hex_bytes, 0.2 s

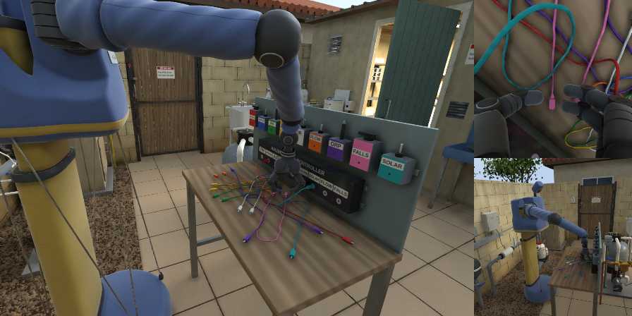R 234 504 978, 5 99 9, -96 3 27, 30, tips 0 -27 158, 15 26 160, -15 25 160. Base. Camera 550, 1 33 94, 100 -2 0

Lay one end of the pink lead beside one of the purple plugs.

7EF7EB847800800800CDA800800800800800800800800800800800800
